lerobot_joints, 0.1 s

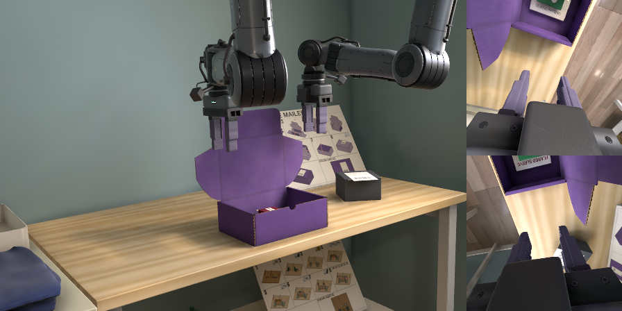R joints 0 -7 -2 101 -34 -104 -62, 419 -152 257, 0 0 -100, 99 13 0, 44. L joints -13 1 -13 114 -6 -101 -56, 344 161 250, 0 0 -100, -96 -27 0, 44. Torso joints 776. Base. Camera -827 675 450, 90 -41 -17, -42 -91 -4
{"right_j1.pos": 0.4, "right_j2.pos": -7.4, "right_j3.pos": -1.9, "right_j4.pos": 100.6, "right_j5.pos": -34.0, "right_j6.pos": -103.5, "right_j7.pos": -62.5, "right_grip.pos": 47, "left_j1.pos": -12.8, "left_j2.pos": 1.4, "left_j3.pos": -12.6, "left_j4.pos": 113.7, "left_j5.pos": -6.3, "left_j6.pos": -101.1, "left_j7.pos": -55.8, "left_grip.pos": 46, "t1.pos": 775.7, "forward.pos": 0.0, "left.pos": 0.0, "turn_left.pos": 0.0}

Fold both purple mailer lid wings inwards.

{"right_j1.pos": 6.6, "right_j2.pos": -7.0, "right_j3.pos": -2.6, "right_j4.pos": 93.5, "right_j5.pos": -33.3, "right_j6.pos": -102.4, "right_j7.pos": -62.5, "right_grip.pos": 47, "left_j1.pos": -5.9, "left_j2.pos": -1.4, "left_j3.pos": -7.2, "left_j4.pos": 108.0, "left_j5.pos": -9.0, "left_j6.pos": -102.6, "left_j7.pos": -64.8, "left_grip.pos": 46, "t1.pos": 775.7, "forward.pos": 0.2, "left.pos": 0.0, "turn_left.pos": 0.0}
